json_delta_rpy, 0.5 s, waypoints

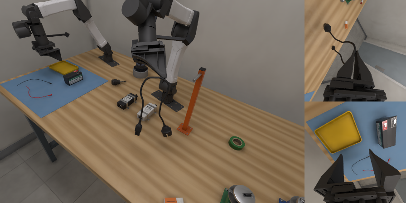R 398 -295 920, -6 2 -100, -6 100 2, 75. L 311 459 1131, 43 61 -66, 52 43 73, 5. Camera 659 740 1388, -57 -52 -64, -72 69 8

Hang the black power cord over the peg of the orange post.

{"right": {"position": {"x": 0.0, "y": 0.1, "z": 0.0}}, "left": {"position": {"x": -52.9, "y": 48.0, "z": 14.9}, "rotation": {"roll": 4.7, "pitch": -2.0, "yaw": 4.1}, "grip": 0.00}}
